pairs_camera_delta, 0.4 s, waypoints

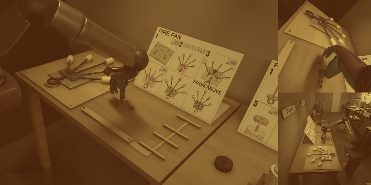R -89 9 1045, -7 85 53, -50 -49 72, 52, tips 15 13 124, 24 80 125, 6 81 125, -10 40 66, -22 39 60. Base. Camera 612, 7 -85 -53

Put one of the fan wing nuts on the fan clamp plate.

position x=-3 y=+27 z=+18 grip=-37 thumb thumb_x=+0 thumb_y=+19 thumb_z=+0 index index_x=-1 index_y=-21 index_z=+0 middle middle_x=+0 middle_y=-22 middle_z=+0 ring ring_x=+0 ring_y=+0 ring_z=+0 little little_x=+0 little_y=+0 little_z=+0 | base forward=+0 left=+0 turn_left=+0.0
